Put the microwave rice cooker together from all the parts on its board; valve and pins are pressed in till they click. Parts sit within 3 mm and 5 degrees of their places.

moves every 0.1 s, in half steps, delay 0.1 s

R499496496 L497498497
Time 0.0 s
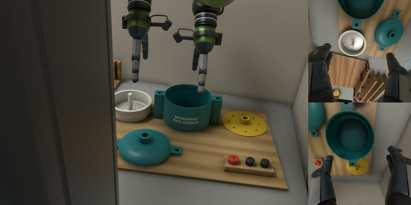C532 R537601447500600500507500600126t500425646i512574647m488574647e532515384 L493590442500600500493500400126t500575645i512426647m488426647e452510387

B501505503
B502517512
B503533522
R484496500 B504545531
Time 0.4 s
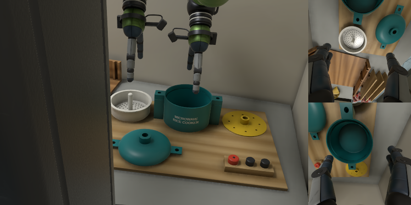C532 R531601450499600500505500600126t500425646i512574647m488574647e528515385 L487590443499600500495500400126t500575645i512426647m488426647e448509388

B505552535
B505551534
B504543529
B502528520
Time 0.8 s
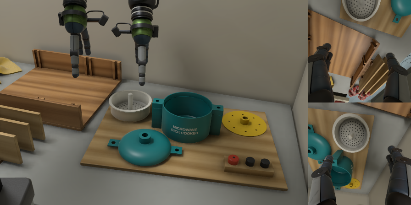C532 R490601459501600500495500600126t500425646i512574647m488574647e498514394 L447590448501600499505499400126t500575645i512426647m488426647e419510388

L519494492 B501511508
hold
hold
hold
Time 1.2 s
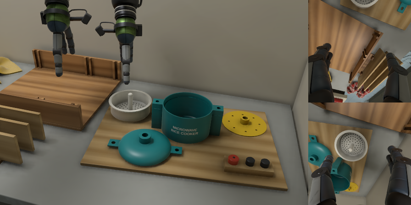C532 R484601459500600500493500600126t500425646i512574647m488574647e488515395 L442590447500600500507500400126t500575645i512426647m488426647e409509387

hold
hold
hold
hold
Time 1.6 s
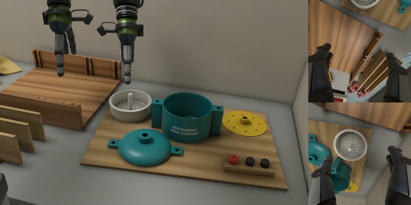C532 R483601460500600500493500600126t500425646i512574647m488574647e488514396 L441590448500600500508500400126t500575645i512426647m488426647e409510387

hold
hold
hold
hold
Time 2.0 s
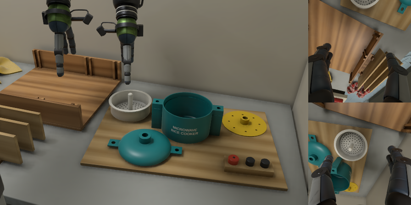C532 R484601459500600500493500600126t500425646i512574647m488574647e488514396 L441590447500600500507500400126t500575645i512426647m488426647e409509387

hold
R496498495499510498500t500504500i500496500m500496500 L485498504500492500500
R499500496499520498500t500512500i500488500m500488500 L478500514501482502500
R500502497499532496500 L466502528506476500500
